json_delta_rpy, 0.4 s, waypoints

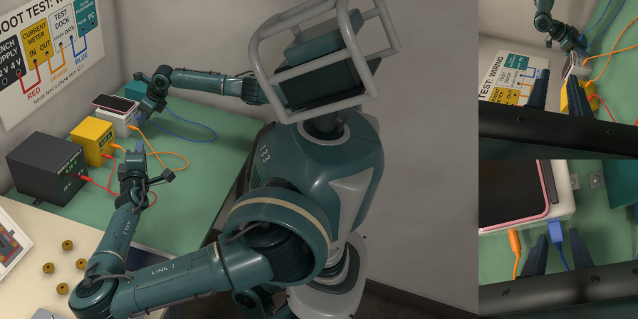R 655 -397 44, 40 -2 -92, 0 -100 2, 31. L 489 -89 194, 40 -91 -8, -4 6 -100, 26. Base. Camera -5 700 970, 20 -73 -65, -94 -33 8

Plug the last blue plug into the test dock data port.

{"right": {"position": {"x": -34.1, "y": 0.0, "z": 42.5}, "grip": 0.37}, "base": {"forward": 0.0, "left": 0.1, "turn_left": 0.0}}
